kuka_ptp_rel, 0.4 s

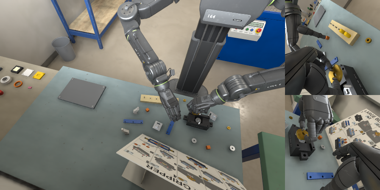R joints 66 50 -87 96 74 -27 1, 565 -135 79, 13 18 -98, 69 69 22, 81, tips 13 -10 103, 18 89 104, 3 90 105, -11 90 102, -24 88 86. L joints 78 24 -101 89 75 -35 -18, 535 -28 67, 25 5 -97, -12 99 1, 17, tips 14 -19 90, 14 -59 92, 5 -38 54, -8 -36 48, -18 -34 44. Torso joints 786. Base. Camera 894 -164 677, -52 -18 -84, -30 95 -1

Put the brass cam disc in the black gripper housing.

R: PTP_REL {A1 -0.02, A2 0.04, A3 -0.01, A4 -0.05, A5 0.17, A6 0.07, A7 -0.18}
L: PTP_REL {A1 -2.94, A2 0.60, A3 1.01, A4 -4.22, A5 7.50, A6 0.69, A7 -13.72}
L: GRIP(2.6)
